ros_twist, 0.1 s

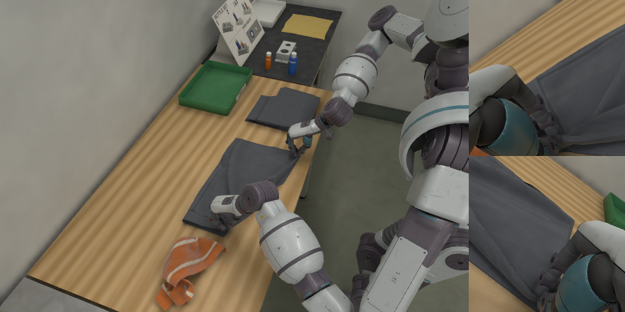R 448 -209 36, 1 0 -100, 100 -1 1, 0, tips 20 51 152, 32 64 155, 4 63 153. L 584 214 39, 1 -1 -100, -100 1 -1, 0, tips 23 -49 152, 33 -68 155, 7 -64 153. Base. Camera 275 949 1136, 25 -67 -70, -94 -35 0

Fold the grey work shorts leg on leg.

right_twist: {linear: {x: 0.013, y: -0.006, z: 0.019}, angular: {x: 0.00, y: 0.00, z: 0.00}}
right_gripper: {position: 0.000}
right_thumb: {thumb_x: 0.000, thumb_y: 0.000, thumb_z: 0.000}
right_index: {index_x: 0.000, index_y: 0.000, index_z: 0.000}
right_middle: {middle_x: 0.000, middle_y: 0.000, middle_z: 0.000}
left_twist: {linear: {x: 0.001, y: -0.001, z: 0.007}, angular: {x: 0.00, y: 0.00, z: 0.00}}
left_gripper: {position: 0.000}
left_thumb: {thumb_x: 0.000, thumb_y: 0.000, thumb_z: 0.000}
left_index: {index_x: 0.000, index_y: 0.000, index_z: 0.000}
left_middle: {middle_x: 0.000, middle_y: 0.000, middle_z: 0.000}
cmd_vel: {linear: {x: 0.000, y: 0.000}, angular: {z: 0.00}}
